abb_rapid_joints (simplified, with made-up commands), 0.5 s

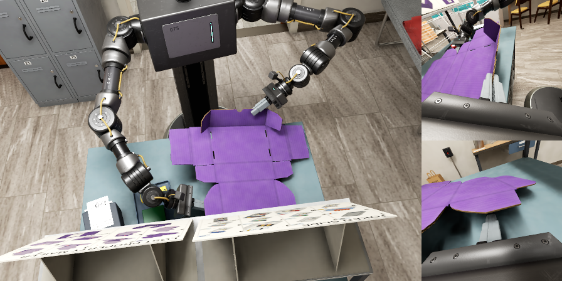R joints 77 23 -89 49 -29 38 -122, 742 -92 35, 25 87 -43, 96 -28 0, 0. L joints 71 66 -77 129 -27 9 -132, 453 154 131, 22 -89 -41, -91 -3 -42, 2. Torso joints 678. Base. Camera 1301 -112 1279, -55 6 -83, 23 97 -8
T_ROB_R: MoveAbsJ [76.7,22.9,-88.6,49.4,-28.8,38.1,-122.2], v10, fine, tool0;
T_ROB_R: g_MoveTo 0.0;
T_ROB_L: MoveAbsJ [70.9,66.0,-77.2,129.0,-27.2,9.0,-131.6], v10, fine, tool0;
T_ROB_L: g_MoveTo 2.5;
Set_torso [677.6];
Set_base [0.0,0.0,0.0];

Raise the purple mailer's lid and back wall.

T_ROB_R: MoveAbsJ [75.1,16.1,-89.2,44.5,-26.3,35.9,-121.5], v150, fine, tool0;
T_ROB_L: MoveAbsJ [70.9,64.9,-80.0,129.3,-27.8,5.5,-134.4], v40, fine, tool0;
T_ROB_L: g_MoveTo 0.1;
Set_torso [680.6];
